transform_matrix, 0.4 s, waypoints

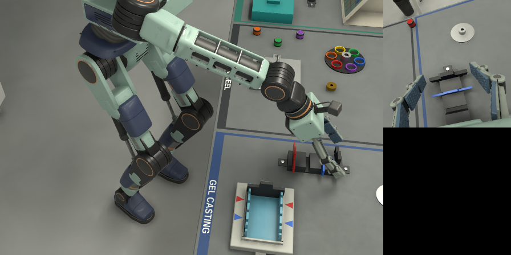R 732 -120 855, 55 28 -79, 45 -89 0, 102. Base. Camera 914 -1009 1850, -39 56 -73, 82 57 0
matrix: 0.707 0.447 0.548 0.732 0.351 -0.895 0.276 -0.120 0.614 -0.003 -0.789 0.855; gripper: 0.102
base: 0.000 0.000 0.000

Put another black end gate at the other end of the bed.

matrix: 0.706 0.447 0.549 0.732 0.353 -0.895 0.275 -0.120 0.614 0.000 -0.789 0.845; gripper: 0.098
